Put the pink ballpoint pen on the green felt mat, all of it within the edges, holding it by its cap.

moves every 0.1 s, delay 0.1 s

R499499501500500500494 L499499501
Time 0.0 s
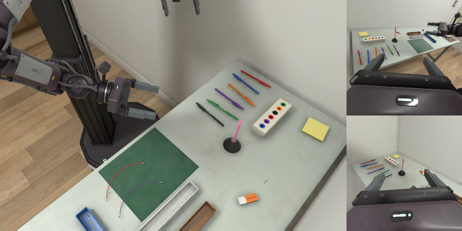C554 R492646369597522493497479402110e420569337 L512638468517536409403489477110e452585584

R502500501
R507500501500500501481 L499500500
R515500501502502503500
R522502501504503505461
R529503502505505507500
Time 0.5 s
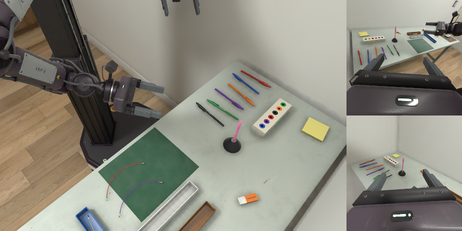C554 R498647369596527491496482402087e423568336 L512639468517537409403489477110e452585583

R535504503506507510462
R538505503507507512500
R540505503508508512471
R541507502508509512500
R540508501507509513500
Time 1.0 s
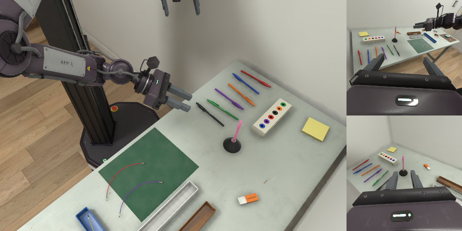C554 R521650370586548482483494402029e430569334 L512639468517537409403489477110e452585584

R539509500507509512500
R537511499507509511500
R531512498505508510500
R524513497504507509500
R517512497503505506500
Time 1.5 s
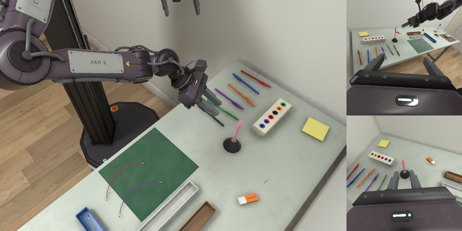C554 R540657369571566475467499406029e434581338 L512639468517537409403489477110e451585584

R511509498502502503500
R505505500
R501501500
hold
hold
hold
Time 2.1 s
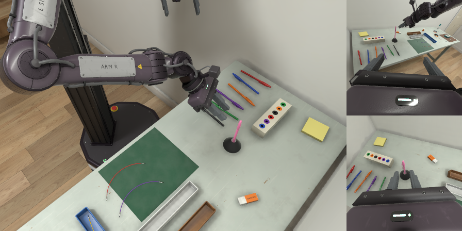C554 R544660368569568475465500406029e435585340 L512639468517537409403489477110e451585584

hold
hold
R498499501
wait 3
R501501500
R504504499
R509509497
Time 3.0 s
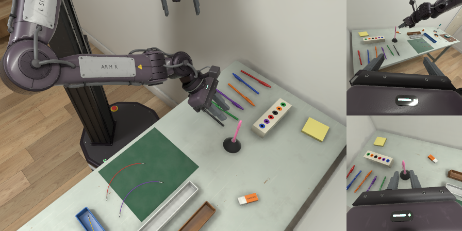C554 R544660368569568475465500406029e435586341 L512639468517537409403489477110e451585584

R513513495500500500497
R515515495
R515515495
R513513495
R510509496500500500497
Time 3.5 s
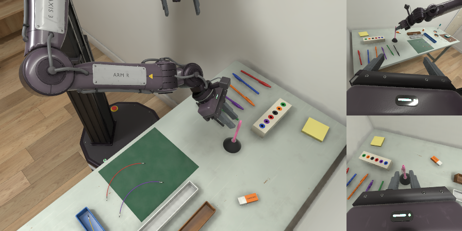C554 R553669365569568475465500406026e439594346 L512639468517537409403489477110e451585584

R506507498
R503505499500500500497
R501501499
R500499499
hold
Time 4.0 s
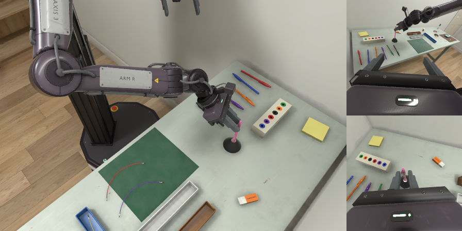C554 R555671364568568475465500406020e441596347 L512639468517537409403489477110e451585584

R499499501500500500497
hold
R499499500500500499497
R499499500
R499499500500500500497
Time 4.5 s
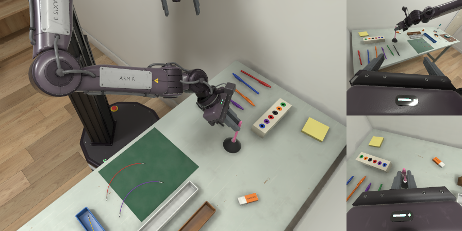C554 R555671364569568475465500406014e441596347 L512639468517537409403489477110e451585584

hold
R499499500500500500497
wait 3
R499494501
R499487501
R499478500
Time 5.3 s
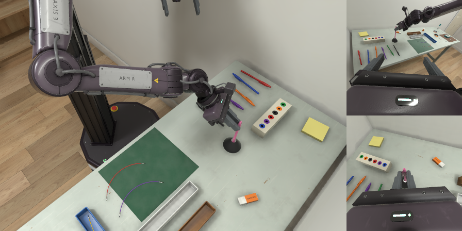C554 R555669364569568475465500406012e440595346 L512639468517537409403489477110e451585584

R499471500e496491493
R496467500501501500500e494490493
R491469501503505499500
R480478501512514496500
R469489501521524493500
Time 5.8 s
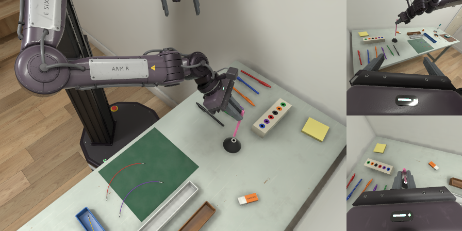C554 R553654364568568474460505409012e435588342 L512639468517537409403489477110e451585584

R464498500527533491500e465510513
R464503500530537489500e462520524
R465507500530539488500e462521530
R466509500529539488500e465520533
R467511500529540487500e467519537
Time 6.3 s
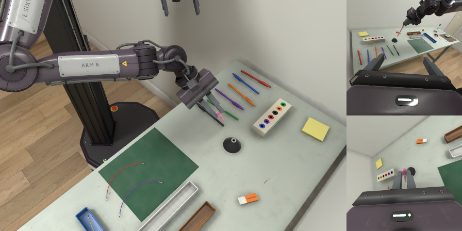C554 R533655364563571468422554467012e414596355 L512638468517537409403489477110e451585584

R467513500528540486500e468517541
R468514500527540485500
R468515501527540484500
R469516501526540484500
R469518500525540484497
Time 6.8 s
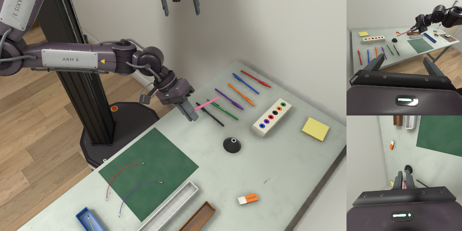C554 R516663364556574462451566557009e397604381 L512639468517537409403489477110e452585583

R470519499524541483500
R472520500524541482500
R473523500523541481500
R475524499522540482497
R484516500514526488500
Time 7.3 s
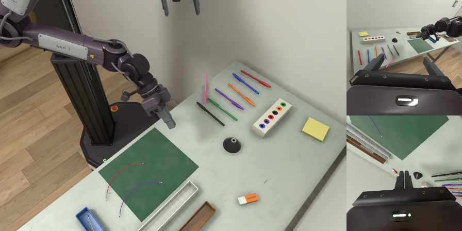C554 R500675364548575455533532589000e392605410 L512639468517536409403489477110e452585583

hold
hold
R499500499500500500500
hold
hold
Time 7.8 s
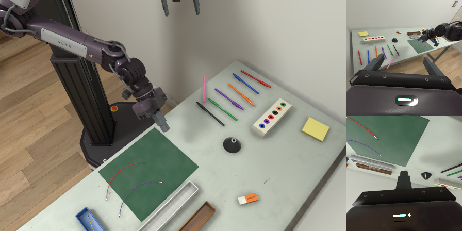C554 R498677365546575454548522585000e392605413 L512639468517537409403489477110e452585583

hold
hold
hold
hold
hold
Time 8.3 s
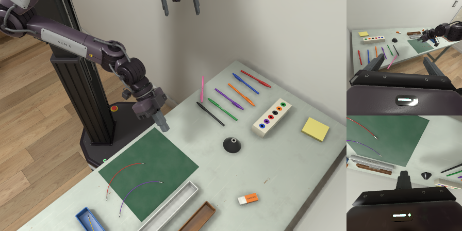C554 R498677365546575454548523585000e392605413 L512639468517536409403489477110e452585583

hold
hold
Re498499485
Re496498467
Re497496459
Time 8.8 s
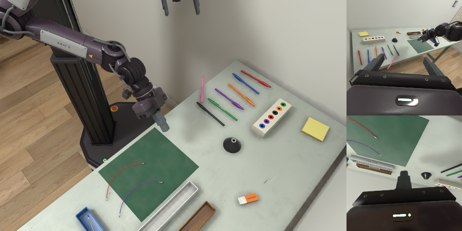C554 R498677365547575453548523585000e391604406 L512639469517536409403489477110e452585583

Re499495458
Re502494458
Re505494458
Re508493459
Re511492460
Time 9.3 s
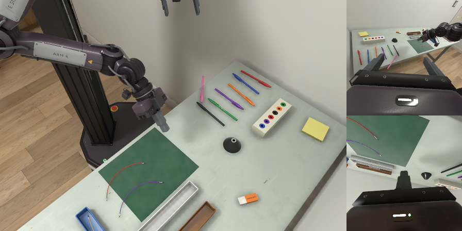C554 R498677365546575454548523585000e393601383 L512639468517536409403489477110e452585583

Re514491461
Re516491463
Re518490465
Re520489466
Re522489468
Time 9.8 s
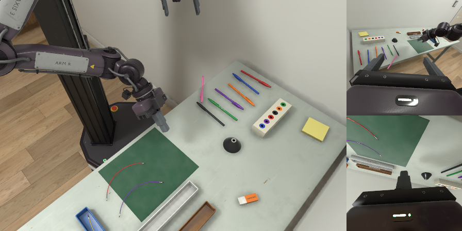C554 R498677364547575454548522585000e402595362 L512639468517537409403489477110e452585583

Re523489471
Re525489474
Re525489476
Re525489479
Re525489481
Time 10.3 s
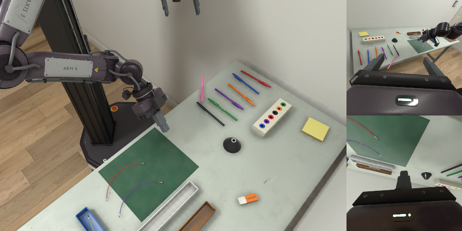C554 R498677364547575454548523585000e415589348 L512639468517537409403489477110e452585584

R500499502500499500522e522491485
R504499505500498501500e514497493
R508499509501495504500
R512500515502488509500
R515499519502482512500e507489492
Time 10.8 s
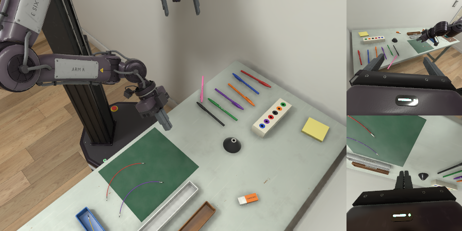C554 R501677368545579459538525589016e423585343 L512639468517537409403489477110e452585584

R516499521502478513500e503492495
R515500522502476514500e497502502
R515500524503474514500e495513509
R517499524505471513500e501521513
R518499525506469512500
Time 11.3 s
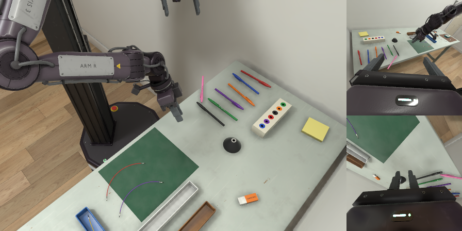C554 R511677380538591483487524596022e424588345 L512639468517537409403489477110e452585583

R518499526506468511500
R519500528507467509500
R519501528508467507500
R518501528508466505500
R517501528509466503500
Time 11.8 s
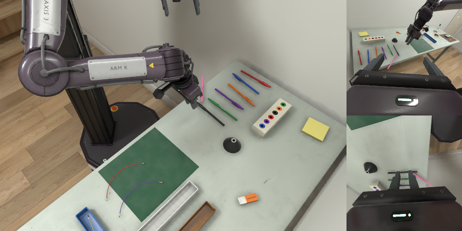C554 R522678395524596515429507570022e439598350 L512639468517537409403489477110e452585584

R516504528510467502500
R516506527511467500500
R513508525511470498500
R509510522510475497500
R505510517508483497500
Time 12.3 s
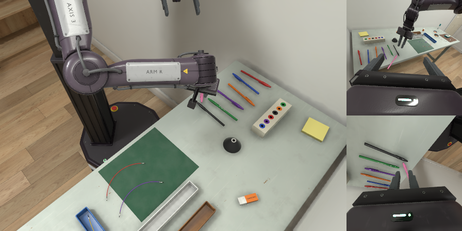C554 R530682409507590543402499519022e456603356 L512639468517537409403489477110e451585584

R503510511504491498500
R500507505501496499500
R499502502
hold
hold
hold
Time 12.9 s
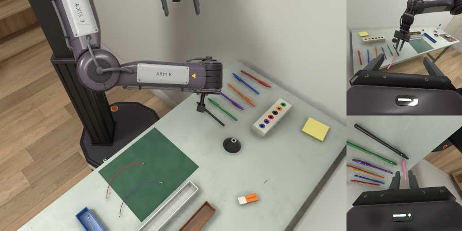C554 R531685412505588547401500510022e459604359 L512639468517537409403489477110e451585584

hold
R499500500
R499503502
R499507504
R500513507
R501518511
R501520512
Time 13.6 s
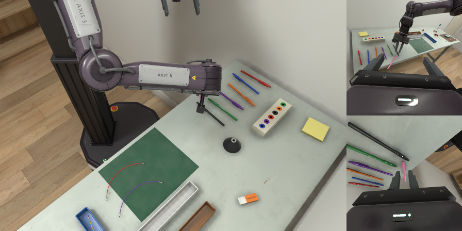C554 R531691415505588547401500510022e461606362 L512639468517537409403489477110e451585584

R501519510
R500515508
R499511507
R499508504
R500506503
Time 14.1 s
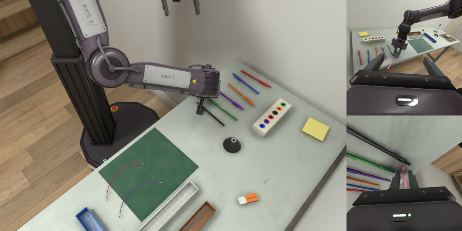C554 R532699420505588547401500510022e463609367 L512639468517537409403489477110e451585584

R500503502
hold
R499500500501500500497
hold
hold
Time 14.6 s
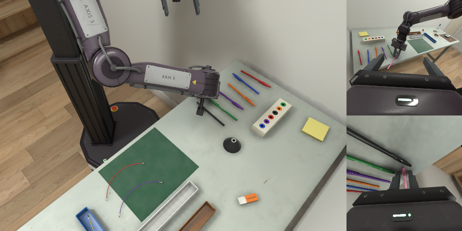C554 R532700420505588547401500510022e463609367 L512639468517537409403489477110e451585584

hold
hold
R498500500500500500497
hold
R498500500500500500497
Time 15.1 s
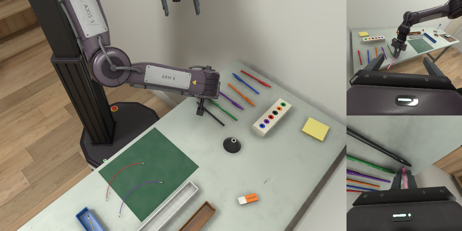C554 R532700420505588547401500511016e463609367 L512639468517537409403489477110e451585584

hold
R499500500500500500497
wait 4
R499496500
R499490500
R499481500
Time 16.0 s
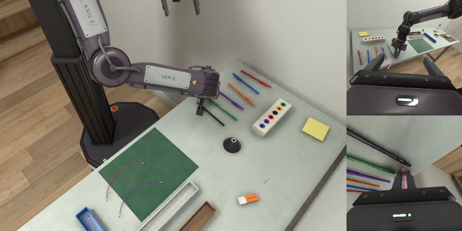C554 R532699420505588547401500511012e463609367 L512639468517537409403489477110e451585584

R499474499500501500500
R496470496500504500500
R492471491500509500500
R487477484500518500500
R484485478500525500500e457494483
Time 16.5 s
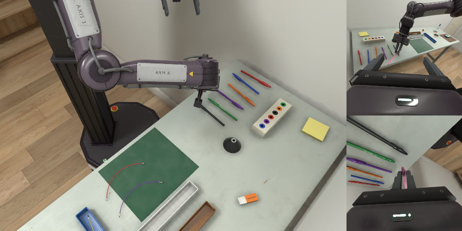C554 R530685417510588546402500522012e453605358 L512639468517536408403489477110e451585584

R482491475500528500500
R481495474500529500500
R481497474500529500500
R481499473500530500500
R481499473500530500500
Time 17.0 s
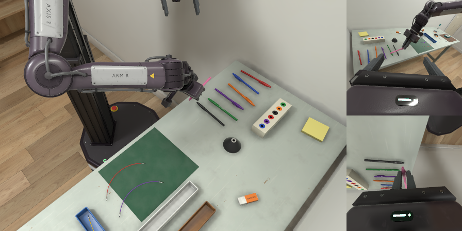C554 R520681403532588534428500569012e428599352 L512639468517537409403489477110e451585584

R480500473500529500500
R480501473500529499500
R479501473500529499500
R479501473499529500500
R479502473499529500500
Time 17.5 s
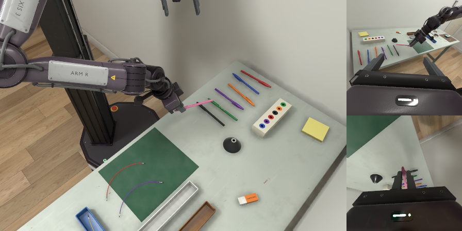C554 R509682388546588512477499597012e407593355 L512639468517537409403489477110e452585584

R479503473500530500500
R478503473500530500500
R477504473499529500500
R477505473499528500500
R477508473500526500500
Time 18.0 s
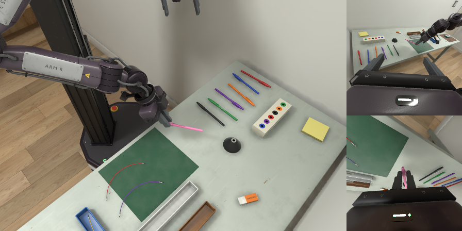C554 R497684372544589485533500595012e394592367 L512639468517537409403489477110e452585584

R478512474500523500500
R482517480499514500500
R487520486499506500500
R493517492
R497511498
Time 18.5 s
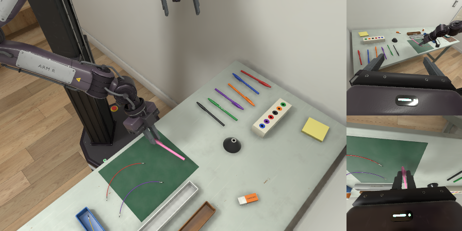C554 R488692361538588472559500581012e392594373 L512639468517537409403489477110e452585583

R498505500
hold
hold
hold
hold
R500502500
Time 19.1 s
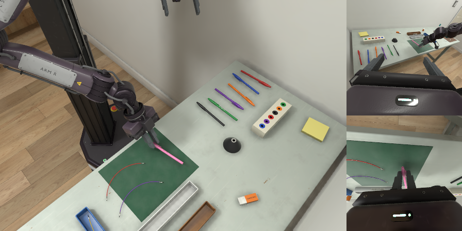C554 R487694361538588473558500581012e392595373 L512639468517537409403489477110e452585583

R500505500
R499509500500500499500
R499511500
R499509500
R500505501
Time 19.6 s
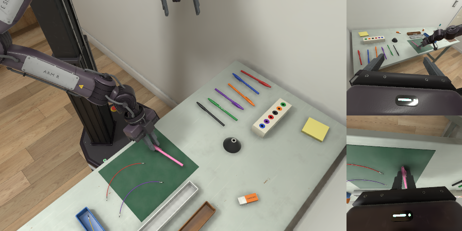C554 R488699361538588473558500581012e394597374 L512639468517537409403489477110e452585583

R499503500
hold
hold
hold
R499499501500500499516
hold
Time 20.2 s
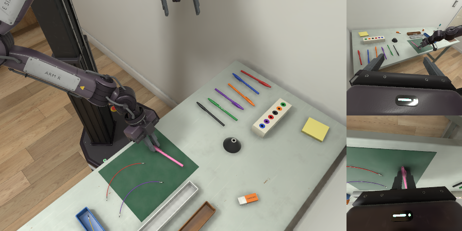C554 R488700361539588472558500581012e394597374 L512639468517537409403489477110e452585583

hold
hold
hold
hold
R499497500500500500540
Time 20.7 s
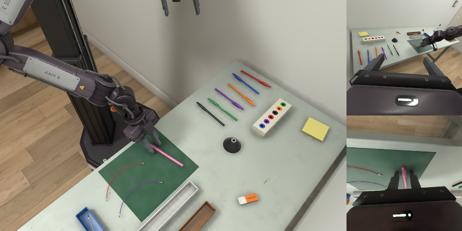C554 R487700361539588473558499581028e394597374 L512639468517537409403489477110e452585583

R498491500500500500540
R497481501500500500540
R496470502500500500540
R495464503500500500539e487479494
R494462504e487478494
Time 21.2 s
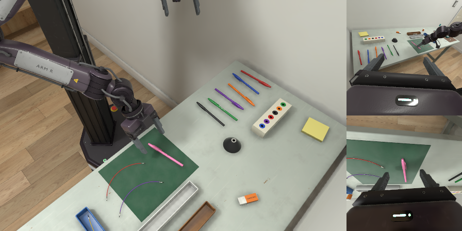C554 R486687362539588473558499581100e389590373 L512639468517536409403489477110e452585583

R495468503
R496478502
R498488501
hold
R499499500
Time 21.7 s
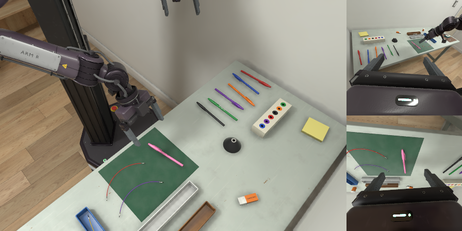C554 R485677363539588473558500581110e385584372 L512639468517537409403489477110e452585583

hold
hold
hold
hold
hold
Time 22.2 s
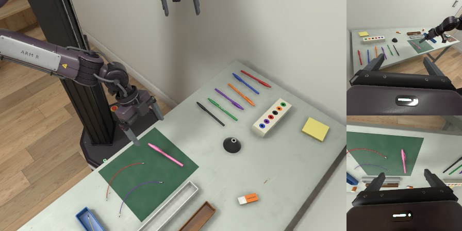C554 R485677363539588473558500581110e385584372 L512639468517537409403489477110e452585583

hold
hold
hold
hold
hold
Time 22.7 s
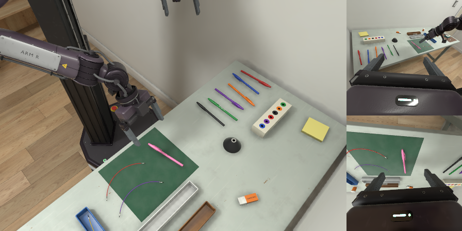C554 R485677363539588473558500581110e385584372 L512639468517537409403489477110e452585583

done
